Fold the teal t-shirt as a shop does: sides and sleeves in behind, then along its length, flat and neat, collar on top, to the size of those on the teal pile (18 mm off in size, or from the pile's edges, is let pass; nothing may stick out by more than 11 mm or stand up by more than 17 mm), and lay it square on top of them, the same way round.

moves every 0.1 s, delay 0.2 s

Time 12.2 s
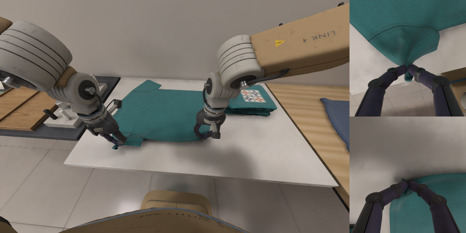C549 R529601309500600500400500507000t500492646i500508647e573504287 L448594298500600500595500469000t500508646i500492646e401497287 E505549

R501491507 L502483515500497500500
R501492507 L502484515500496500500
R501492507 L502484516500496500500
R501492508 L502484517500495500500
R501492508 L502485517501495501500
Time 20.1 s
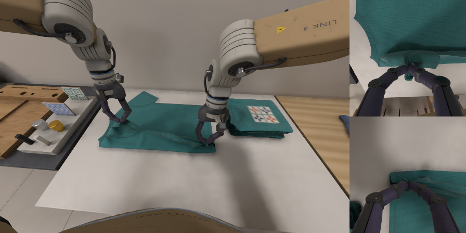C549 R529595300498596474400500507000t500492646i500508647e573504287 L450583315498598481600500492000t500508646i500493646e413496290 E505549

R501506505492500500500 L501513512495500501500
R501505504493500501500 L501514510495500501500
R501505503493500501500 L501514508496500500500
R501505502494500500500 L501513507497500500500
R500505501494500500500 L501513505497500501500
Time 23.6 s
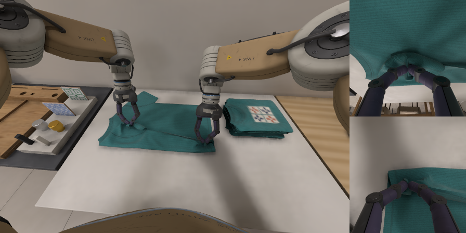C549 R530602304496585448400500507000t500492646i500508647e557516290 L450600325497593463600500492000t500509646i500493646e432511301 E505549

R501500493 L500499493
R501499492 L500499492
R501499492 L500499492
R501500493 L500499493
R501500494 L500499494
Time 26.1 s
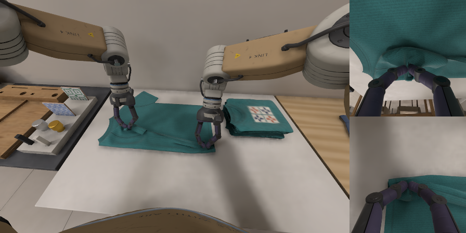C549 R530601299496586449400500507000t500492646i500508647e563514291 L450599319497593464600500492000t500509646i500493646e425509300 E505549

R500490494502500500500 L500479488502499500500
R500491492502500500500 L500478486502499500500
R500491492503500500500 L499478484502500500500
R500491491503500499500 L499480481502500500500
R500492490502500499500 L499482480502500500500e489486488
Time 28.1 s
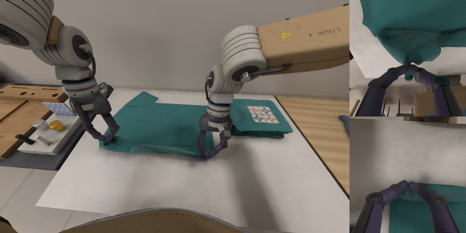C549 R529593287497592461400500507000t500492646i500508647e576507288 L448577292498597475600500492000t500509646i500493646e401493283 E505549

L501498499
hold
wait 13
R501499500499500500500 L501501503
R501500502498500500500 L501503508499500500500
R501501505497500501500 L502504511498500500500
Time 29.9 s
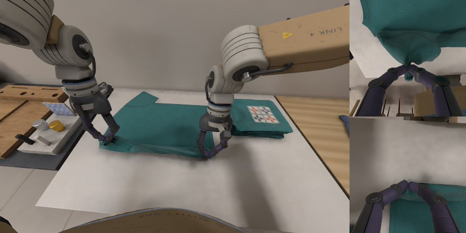C549 R529593288497592461400500507000t500492646i500508647e576507288 L448577292498597475600500492000t500509646i500493646e402493283 E505549

R501501505497500501500 L502505512497500501500
R501502505497500500500 L502506513497500501500
R501502506497500500500 L502507514497500500500
R501502506496500500500 L502508515498500500500
R501503506496500500500 L502510516498500500500
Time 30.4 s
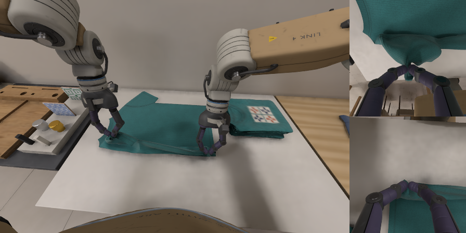C549 R529594291497590456400500507000t500492646i500508647e574508289 L448580299498595470600500492000t500509646i500493646e406495287 E505549

R502504506496500500500 L502511516497500501500
R502504506496500500500 L502511515497500501500
R502504506496500501500 L502512515497500500500
R501504506496500501500 L501513514497500500500
R501505505496500500500 L501513514497500500500
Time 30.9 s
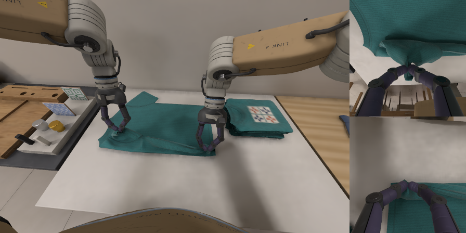C549 R529597294496586448400500507000t500492646i500508647e567511290 L449586308497593464600500492000t500509646i500493646e415499293 E505549

R501505505496500500500 L502514513497500500500
R502505504496500500500 L502513511498500501500
R502505503496500500500 L502513510498500501500
R501505502497500500500 L501512508498500500500
R501504502497500501500 L501512507498500500500
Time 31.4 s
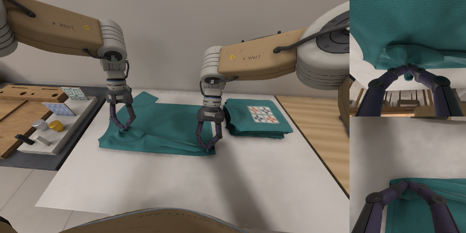C549 R530600298496581441400500507000t500492646i500508647e560515291 L450594316496591458600500492000t500509646i500493646e425506298 E505549

R501504501498500501500 L501510506498500500500
R501503500498500500500 L501508504
R501501499 L501504501
hold
hold
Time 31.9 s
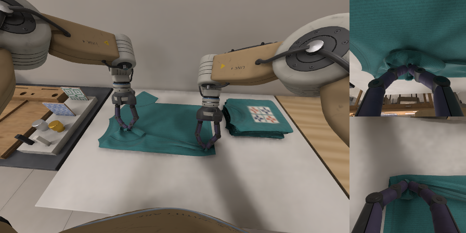C549 R530602299496578437400500507000t500492646i500508647e554520291 L450600320497589454600500492000t500509646i500493646e433513301 E505549

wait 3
Rt500527484i500462474 Lt500473484i500537475
Rt500517490i500474484 Lt500483490i500525485
Rt500498497i500498496 Lt500502497i500501496
Rt500486499i500514499 Lt500514500i500486500
Rt500484500i500517500 Lt500515501i500483501
Rt500486501i500517501 Lt500514501i500483502
Rt500495501i500508501 Lt500505500i500492501
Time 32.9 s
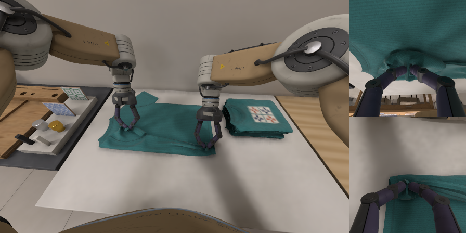C549 R530602299496578437400500507011t500484645i500512645e554520291 L450601320497589455600500492012t500516645i500488645e433513301 E505549

Ri500502500 Li500498500
Rt500501500 Lt500499500
Rt500501500i500499500 Lt500497500i500505499
Lt500493498i500511497
Lt500491497i500515495
Lt500502501i500497501
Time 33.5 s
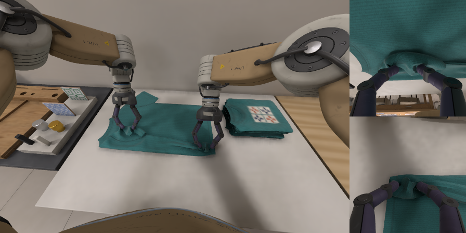C549 R530602299496578437400500507031t500476646i500524646e554520291 L450601320497589455600500492030t500524646i500477646e433513301 E505549

Lt500505502
Li500490503
hold
hold
hold
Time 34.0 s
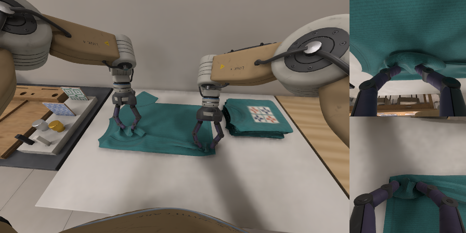C549 R530602299496578437400500507030t500476646i500523646e554520291 L450601320497589455600500492027t500523646i500479646e433513301 E505549

Rt500507500i500494500 L501500497t500493500i500507500
R501500498t500512500i500489500 L501500496499500501500t500495499i500506499
R501500497t500506500i500495500 L501500496t500485494i500521492
R502500497t500507498i500489497 L501501497500500500500t500476489i500533483
Rt500502500i500496500 L501501497t500476488i500533481
R501500497t500508497i500490496 L502501496t500508504i500491505
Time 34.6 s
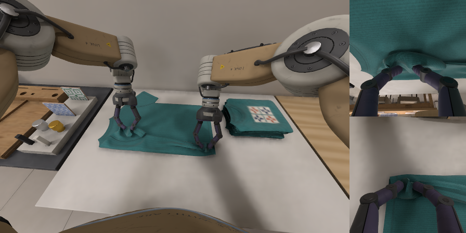C549 R530603299496578437400500507014t500485646i500516646e554520291 L450601319496589454600500492014t500516645i500486645e434513302 E505549

R501500497t500516493i500479490 L502500496t500498500i500504500
Rt500522488i500470482 L501500497t500488495i500517492
Rt500517492i500477487 Lt500479489i500528483
Rt500514493i500480490 L501499498t500483491i500524486
Rt500512494i500482491 Lt500485493i500520489
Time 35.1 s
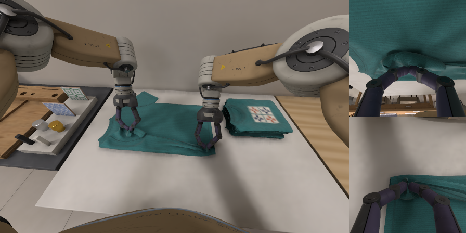C549 R530603299496578438400500507000t500492644i500508644e555520291 L451602318496589454600500492000t500508643i500497642e433514302 E505549

Rt500511495i500484493 Lt500487494i500517491
Rt500509496i500486494 Lt500489495i500514493
Ri500487494 L500499498t500492497i500510496
R501500498t500505498i500492497 L500500498501500500500t500494498i500507497
R502501499502500500500t500498500i500500501 L500502499502500500500t500496498i500505498
R502501501503500500500t500494501i500506502 L500502501502500500500t500497499i500503499
R503500502503500500500t500493502i500507502 L500502503502500500500t500499500i500501501
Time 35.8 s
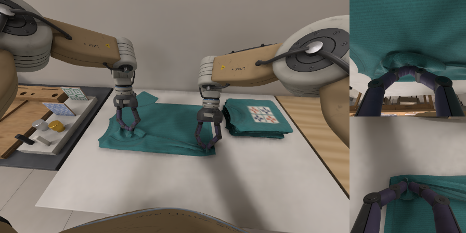C549 R531603299496578438400500507000t500491645i500508644e555520291 L451603318496589455600500492000t500508644i500496643e433514302 E505549

R503499502503500500500i500507502 L500501504503500500500t500500501i500499501
R503499502503500500500i500503501 L500500505503500500500i500498501
R503499503504500500500 L500499506503500499500
R504499503504500500500 L500499506503500499500i500499501
R504499503504500499500 L500499506503500500500t500501500i500499501
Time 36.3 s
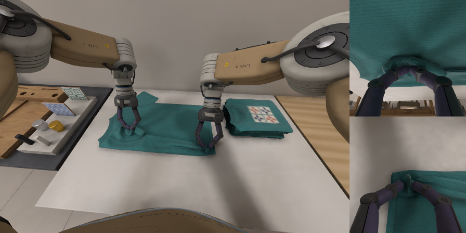C549 R532604301496582442400500507014t500484646i500515647e557519291 L451604322496591459600500492000t500510645i500494645e432514302 E505549

R503499503504501499500 L500499506503500500500i500499501
R503499502503500500500 L500499505504500500500
R503499502503500500500 L500498505
R503499502504500500500 L500498505503500500500i500499500
R503498502503500500500 L500499504503500500500
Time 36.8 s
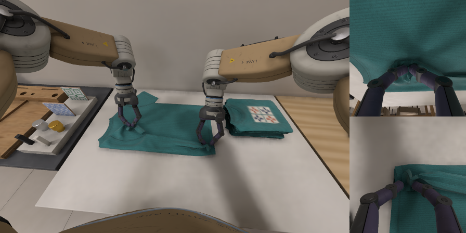C549 R533604304496585448400500507014t500484646i500515647e560518291 L450604326497593464600500492001t500510645i500493646e431514302 E505549

R502498501502500500500 L500499503
R502499501502500500500 L500498503502500500500
hold
R501499499501500500500
L500499498
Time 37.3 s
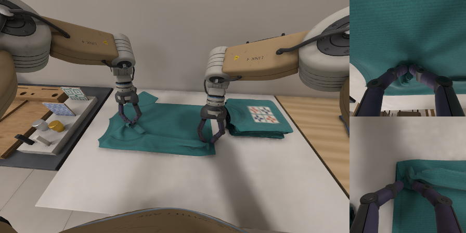C549 R534604306496588452400500507014t500484646i500515647e562517291 L450604329497595468600500492002t500510645i500492646e432514302 E505549

hold
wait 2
R501500499501500500500 L500500500501500500500
R502501501502500500500 L500501503503500499500
R503501503503500500500 L500500505504500499500e499507502
R503500504503500500500 L500500506504500500500e501506502
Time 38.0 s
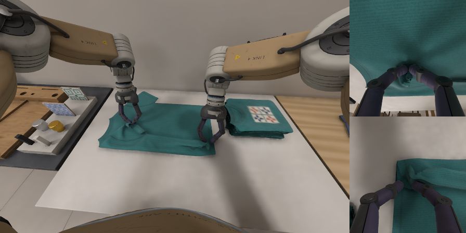C549 R534605306496588453400500507014t500484646i500515647e563516291 L450604329497595469600500492002t500510645i500492646e431514302 E505549

R504499505504500500500 L500500506504500500500
R504499506504500499500 L500499507504499500500t500502501i500496501
R504498506504500499500 L501498508505500500500
R504496506505500500500 L500496509505500499500i500497501
R503494505505500500500 L500495508505500499500e499503501
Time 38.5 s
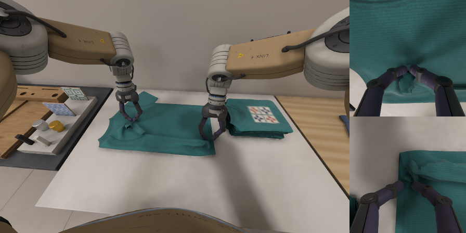C549 R536605310497591459400500507014t500484646i500515647e564516291 L450605334498597476600500492004t500511646i500491646e430515302 E505549

R503493505505500500500 L501494508506500500500e499504501
R502491504505500499500 L501492507505500500500
R501490502504500499500 L500490505505500500500
R500490500504500500500 L500489503505500499500
R500490499504500500500 L500489502505500499500
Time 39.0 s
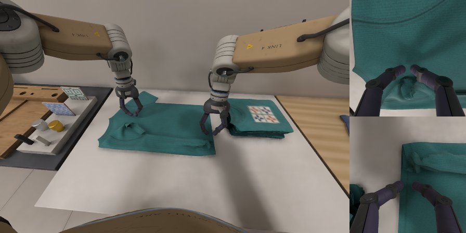C549 R537602313498594467400500507014t500484646i500515647e567512290 L450602340499599485600500492007t500512646i500489647e428514302 E505549

R500491498504500500500 L501490500504500500500
R500492498503500500500 L501490499504500500500
R500492498503500500500 L500491499504500500500
R499493498 L500493499
R500496498501500500500 L500496498501500500500
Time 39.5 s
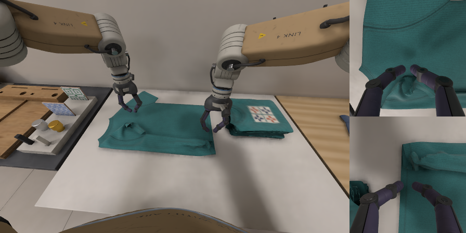C549 R537597314498596474400500507014t500484646i500515647e570508289 L450597341499600493600500492007t500512646i500489647e424510300 E505549

hold
hold
R499498495502500500500t500495500i500505500 L501497494501502500500t500505500i500494500
R497497491504500499500t500492500i500508500 L502495489503504499500t500513500i500486500
R496497488505500499500 L502494485504505499500
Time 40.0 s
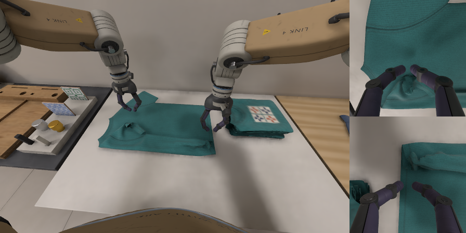C549 R537596314498597475400500507014t500484646i500515647e571507288 L450596341499600495600500492007t500512646i500489647e422509299 E505549

R495497488506500500500 L502494483504505499500i500491500
R495497487506500500500e507493496 L502494482504506498500
R494497486506500500500 L502495481505507498500
R494497484507500500500 L503495479505507498500
R494497483508500500500 L503496477505507499500
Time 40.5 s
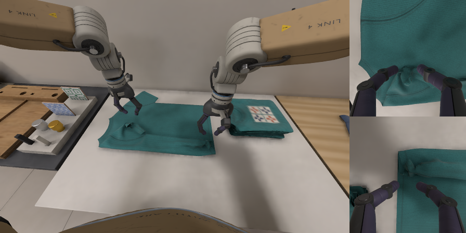C549 R534595308499599486400500507030t500476646i500523647e575504286 L451594333502600503598499481033t500525646i500475647e413505296 E505549

R494498483508500500500 L502497476505508499500
R494500484508500499500 L502498477505508498500
R494501483507500499500 L502500478505508498500
R494502483507500500500 L502502477505508498500
R495505484508500500500 L503505477506508498500
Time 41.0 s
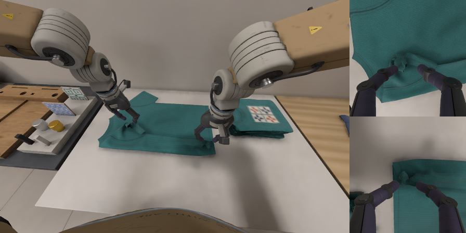C549 R531595300500600501400500507030t500476646i500523647e578501285 L453593322506599513595499467034t500525646i500475647e404503292 E505549

R495507485508500500500 L502508480505507498500
R496509488506500499500 L501511483504506499500
R497510491504500499500 L501512486503505499500
R499510494 L502513490
R500510496 L502514493e505507506
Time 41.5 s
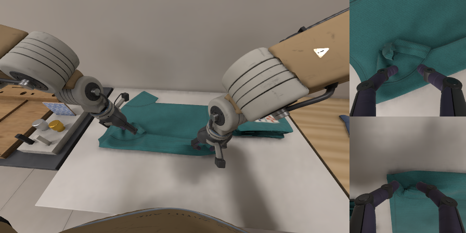C549 R528599294501599514400500507030t500476646i500523647e573500285 L454597312511597522589500455034t500525646i500475647e399505290 E505549

R500509498 L501512497
R501508499 L501510498
R501504500 L500505498
hold
hold
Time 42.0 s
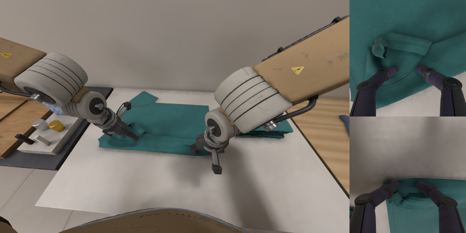C549 R527605293502599515400501507030t500476646i500523647e570504287 L454605310512597522589500454034t500525646i500475647e400509293 E505549

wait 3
L501499500
hold
R500499500 L501498500
hold
hold
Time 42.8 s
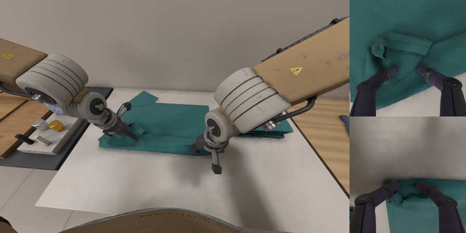C549 R527605293502599515400500507030t500476646i500523647e570504287 L454605310512597522589500454034t500525646i500475647e400509293 E505549

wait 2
R501499500 L501499502
R502499502 L502499505
R502499504 L502499507
R502499505 L502498507
R502499506 L502498508
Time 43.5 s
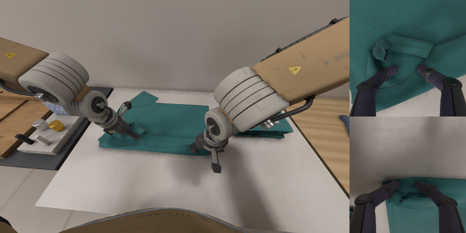C549 R527605294502599515400500507030t500476646i500523647e570504287 L454605312512597522589500454034t500525646i500475647e400509293 E505549

R502498507e503499500 L503499510
R503499507e503499500 L503499511
R503499507e503500500 L503498511
R502499507 L503498511
R502499507 L502499511
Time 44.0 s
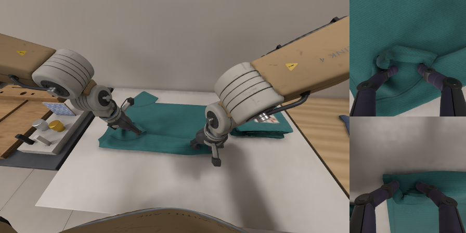C549 R528605298502599514400500507030t500476646i500523647e572505287 L455605317512597522589500454034t500525646i500475647e401510294 E505549

R502499507 L502499511
R502499506 L502498510
R502498506 L502498509
R502498505 L502499508
R502499504 L502499507
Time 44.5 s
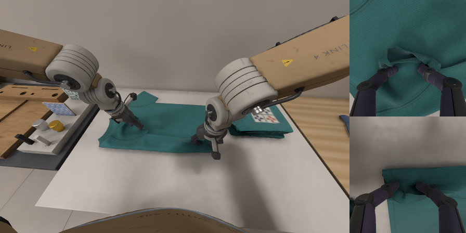C549 R529605302502599514400501507030t500476646i500523647e573505287 L456605324512597522589500454034t500525646i500475647e402511295 E505549

R502499503 L502498506
R501499502
R501499500
hold
hold
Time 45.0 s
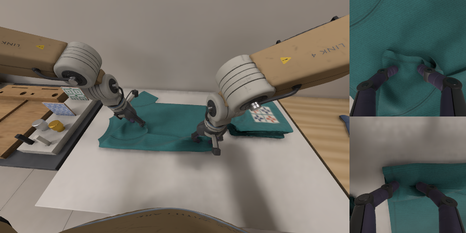C549 R530605305501599514400500507030t500476646i500523647e573505287 L457605327512597522589500454034t500525646i500475647e403512296 E505549

hold
R500499497 L501499500
R500499495 L501499501
R500499493 L501498501
R499499492 L501498502
R499499492 L502498502
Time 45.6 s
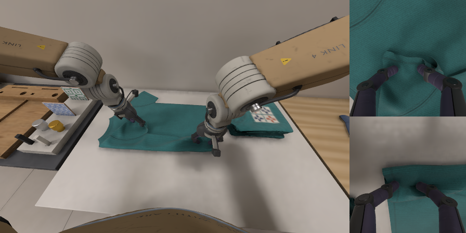C549 R530605303502599515400500507030t500476646i500523647e573505287 L457605328512597522589500454034t500525646i500475647e403512296 E505549

R499499491 L502499502
R500499491 L502499502
R500499490 L501499503
R499499490 L501498503
R499499491 L502498502
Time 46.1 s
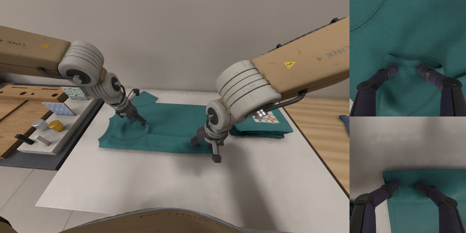C549 R529605299502599515400500507030t500476646i500523647e572505287 L457605330512597522589500454034t500525646i500475647e404512296 E505549

R499499492 L502499502
R499499492 L502499502
R500499493
R500498494 L501497500
R500494496 L501493500500498500500
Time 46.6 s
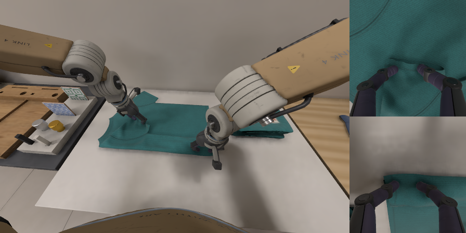C549 R528605295501599515400500507030t500476646i500523647e571505287 L458605331512597522589500454034t500525646i500475647e405512297 E505549

R501489499 L501489501500496500500
R502484502 L500485502500495501500
R502482504e506488493 L500482503500495501500
R502483506 L500482504500494500500
R501484508 L500483505500494500500
